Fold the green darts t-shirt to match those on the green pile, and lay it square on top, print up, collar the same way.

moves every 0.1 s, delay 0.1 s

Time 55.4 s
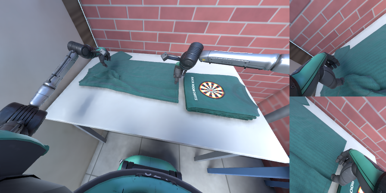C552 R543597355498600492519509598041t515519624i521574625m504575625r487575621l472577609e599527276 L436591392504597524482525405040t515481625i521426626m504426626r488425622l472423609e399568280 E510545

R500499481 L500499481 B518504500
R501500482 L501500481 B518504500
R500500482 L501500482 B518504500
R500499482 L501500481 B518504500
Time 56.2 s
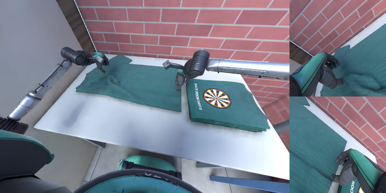C552 R543597340498600492518508598041t515519624i521574625m504575625r487575621l472577609e607526268 L436591377504597524482525405040t515481625i521426626m504426626r488425622l472423609e390567269 E510545

R500500485 L501500485 B515504500
R500500486 L500500486 B514503500
R499499487 L500500487 B512503500
R500499488 L500499488 B511502500
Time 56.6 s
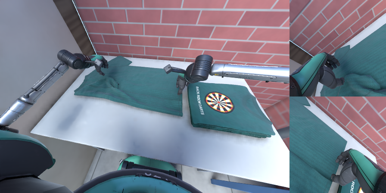C552 R544597335498600492518508598041t515519624i521574625m504575625r487575621l472577609e609526266 L436591372505597524482525405040t515481625i521426626m504426626r488425622l472423609e387565265 E510545

R501499489 L501499489 B510502500
R500500490 L500499490 B509502499
R501500492 L500500492 B508502500
R500500494 L500500494 B506502500
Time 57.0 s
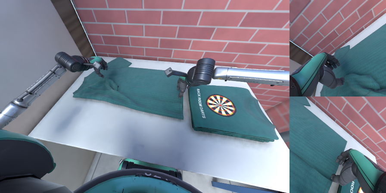C552 R543597331498600492518508598041t515519624i521574625m504575625r487575621l472577609e610526264 L436591368504597524482525405040t515481625i521426626m504426626r488425622l472423609e385564262 E510545

R500499495 L500500495 B505501500
L500499496
R500499497 L500499497 B502500500
hold
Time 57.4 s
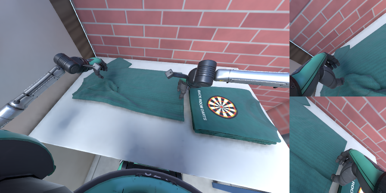C552 R544597329498600492518509598041t515519624i521574625m504575625r487575621l472577609e611526263 L436591366504597524482525405040t515481625i521426626m504426626r488425622l472423609e384563260 E510545

hold
R500500501
hold
hold
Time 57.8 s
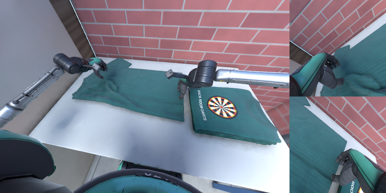C552 R544597329498600492518509598041t515519624i521574625m504575625r487575621l472577609e611526263 L436591366504597524482524405040t515481625i521426626m504426626r488425622l472423609e384563260 E510545

L500500500
L500503501498500500500
L499508502497500501500
L498511503495500501500
L498513504495500501500
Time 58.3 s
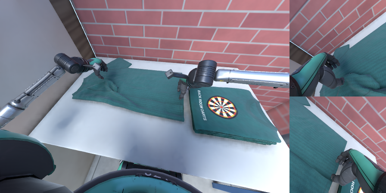C552 R544597329498600492518509598041t515519624i521574625m504575625r487575621l472577609e611526264 L436593367504598521482522404040t515481625i521426626m504426626r488425622l472423609e385564262 E510545

L498514504494500501500
L498515504493500501500
L498515504492500501500
L499515503493500501500
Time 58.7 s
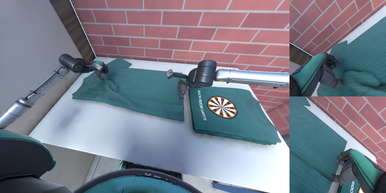C552 R544597329498600492518509598041t515519624i521574625m504575625r487575621l472577609e611526264 L435599368503599512482512402040t515481625i521426626m504426626r488425622l472423609e388566266 E510545

L498514503495500501500
L499514502496500501500
L498511501497500501500
L499510500497500501500
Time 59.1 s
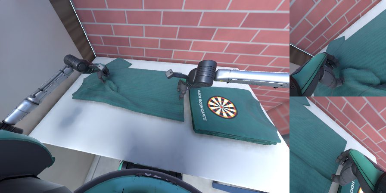C552 R544597329498600492518509598041t515519624i521574625m504575625r487575621l472577609e611526263 L434605369501600505482505402040t515481625i521426626m504426626r488425622l472423609e390567268 E510545

L499508500497500501500
L500508500
L499506500498500500500
L499505500
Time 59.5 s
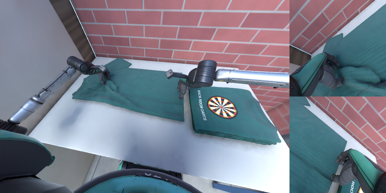C552 R544597329498600492518509598041t515519624i521574625m504575625r487575621l472577609e611526263 L434608369500600501482501402040t515481625i521426626m504426626r488425622l472423609e391568269 E510545

hold
hold
hold
Lt500496500i500504500m500503500r500503500l500504500
Lt501491498i500505499m501503499r500506500l500507500
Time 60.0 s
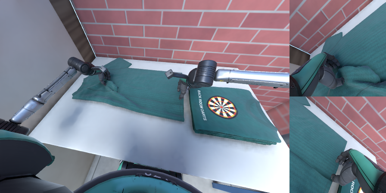C552 R544597329498600492518509598041t515519624i521574625m504575625r487575621l472577609e611526263 L434609369500600500482500402040t515481625i521426626m504426626r488425622l472423609e392568269 E510545

Lt500497500i500503500m500502500r500502500l500503500
Lm500501500
Lt499500500i500502500m500502500r500502500l501501500
L500499500t500496499r500506500l501505500
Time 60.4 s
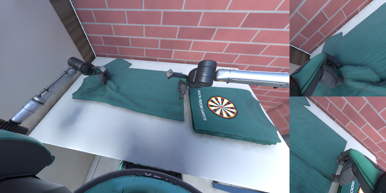C552 R544597329498600492518509598041t515519624i521574625m504575625r487575621l472577609e611526263 L434609369500600500482500402032t515477624i521430626m504429625r488429622l472428609e392568269 E510545

Lt501486497i500508498m500504499r500506500l500506500
Lt500498500i500501500m500501500r500501500l500501500
Lt501491498i500505499m500503499r500502500l500502500
Lt502478492i499512497m500507498r500503500l500503500
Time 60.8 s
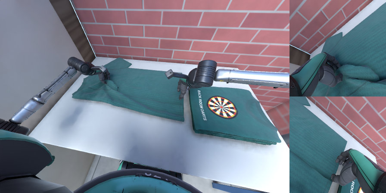C552 R544597329498600492518509598041t515519624i521574625m504575625r487575621l472577609e611526263 L434609369500600500482500402021t516469623i521434625m504432625r488434622l473432609e392568269 E510545

L500499500t504463482i499521492m500512496
Lt504468483i499519493m500511497r500503500l500503500
Lt504475486i499518493m501508498r500504500l500504500
Lt504476486i499520492m501506498r500504500l500504500
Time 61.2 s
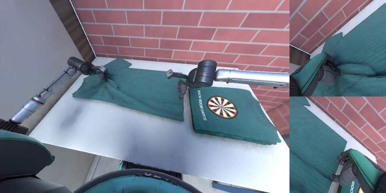C552 R544597329498600492518509598041t515519624i521574625m504575625r487575621l472577609e611526263 L434609369500600500482500402000t516453619i520440624m504442622r488438622l472437609e391568269 E510545

Lt505475485i500522491m501507498r500505500l500504500
Lt505474485m500507498l500503500
Li503523491m500508498r500503500l500503500
Lt506473483i503524490m500509497r500502500l500503500
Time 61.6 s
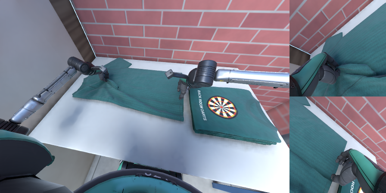C552 R544597329498600492518509598041t515519624i521574625m504575625r487575621l472577609e611526263 L434609369500600500482500402000t514453619i516440624m504442623r488443622l472441609e391568269 E510545

Li504525490r500502500
Lt506472483r500502500l500502500
Lt504472483i500526489m501508497r500502500
Lt504472483m501508497r500502500l500502500
Lt504472482i499527488r500502500
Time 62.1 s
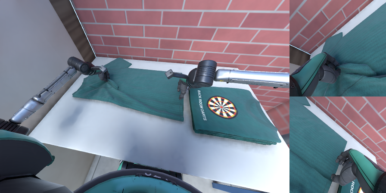C552 R544597329498600492518509598041t515519624i521574625m504575625r487575621l472577609e611526263 L434609369500600500482500402000t517452620i521440626m504445623r488446622l472444609e391568269 E510545

L500497499t504471482m501509496l500502500
L500495499i499528488r500501500
L500493499
L500492499t504470481m500510496r500501500
